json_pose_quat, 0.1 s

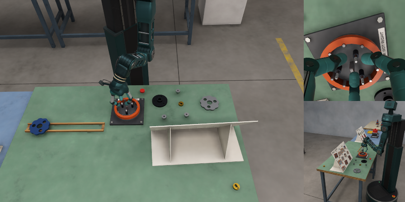R 205 -318 874, 0 0 -100, 0 100 0, 30, tips 0 -23 153, 19 11 153, -22 13 153. Base. Camera 924 -741 1859, -48 42 -77, 69 72 -4
{"arm": {"position": [0.205, -0.318, 0.874], "rotation": [0.001, 0.002, -1.000, 0.001], "gripper": 0.030, "thumb": [0.000, -0.023, 0.153], "index": [0.019, 0.011, 0.153], "middle": [-0.022, 0.013, 0.153]}, "base": [0.000, 0.000, 0.000]}

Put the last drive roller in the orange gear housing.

{"arm": {"position": [0.224, -0.303, 0.901], "rotation": [0.001, 0.037, -0.999, 0.001], "gripper": 0.048, "thumb": [0.000, -0.030, 0.153], "index": [0.027, 0.015, 0.153], "middle": [-0.029, 0.017, 0.153]}, "base": [0.000, 0.000, 0.001]}
